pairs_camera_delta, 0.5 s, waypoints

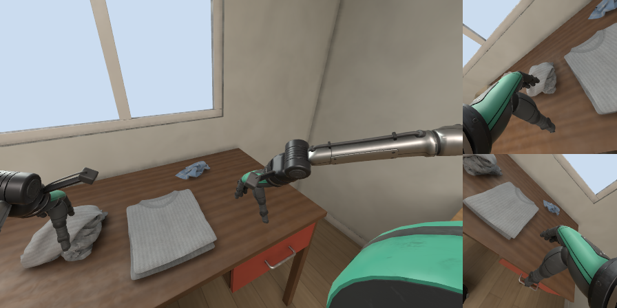R 55 147 539, -3 89 46, -57 -39 72, 96, tips 15 -12 123, 21 106 124, 4 106 125, -13 107 122, -28 104 102. L -401 180 463, -3 89 46, 57 39 -72, 96, tips 15 12 123, 21 -106 124, 4 -106 125, -13 -107 122, -28 -104 102. Base. Head -35 25. Camera 1416, 3 -89 -46

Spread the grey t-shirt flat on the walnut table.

R: position x=+0 y=+0 z=-1 | L: position x=+0 y=+0 z=-1 | base forward=+26 left=+149 turn_left=-2.2
